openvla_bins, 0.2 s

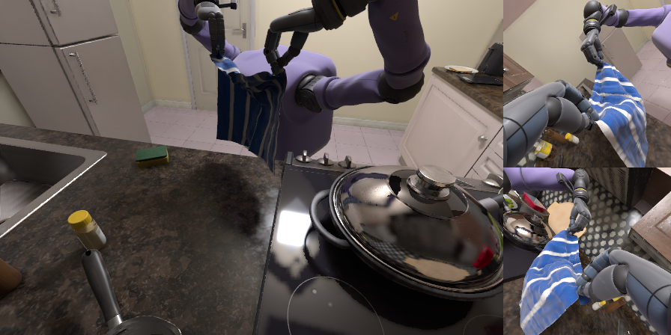R -87 -309 596, 5 94 34, 18 33 -93, 0, tips 17 35 106, 26 43 107, 7 43 107. L 52 -204 461, -25 70 67, 88 45 -14, 0, tips 17 -41 104, 26 -38 106, 7 -38 106. Camera 430, 1 -79 -61

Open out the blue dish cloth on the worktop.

128 128 128 128 128 128 1 128 128 128 128 128 128 128 128 128 128 128 128 128 128 128 1 128 128 128 128 128 128 128 128 128
